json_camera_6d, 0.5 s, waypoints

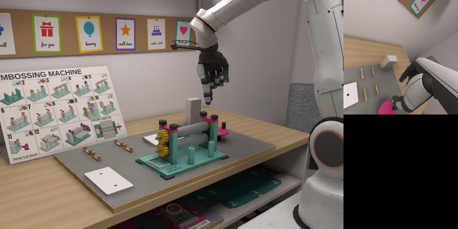R 142 -65 1175, 10 98 20, 22 -21 95, 33, tips 22 29 177, 22 104 179, 9 61 105, -14 57 94, -30 55 84. Base. Camera 415, 2 -96 -27
{"arm": {"position": [0.142, -0.065, 1.175], "rotation": [-0.970, 0.048, 0.237, 0.222, -0.214, 0.951], "gripper": 0.033, "thumb": [0.022, 0.029, 0.177], "index": [0.022, 0.104, 0.179], "middle": [0.009, 0.061, 0.105], "ring": [-0.014, 0.057, 0.094], "little": [-0.030, 0.055, 0.084]}, "base": [0.000, 0.000, 0.000]}

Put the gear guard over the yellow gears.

{"arm": {"position": [0.131, -0.058, 1.205], "rotation": [-0.875, -0.141, 0.463, 0.484, -0.230, 0.844], "gripper": 0.043, "thumb": [0.022, 0.022, 0.177], "index": [0.022, 0.111, 0.178], "middle": [0.009, 0.062, 0.105], "ring": [-0.014, 0.057, 0.093], "little": [-0.030, 0.055, 0.084]}, "base": [0.000, 0.000, -0.001]}
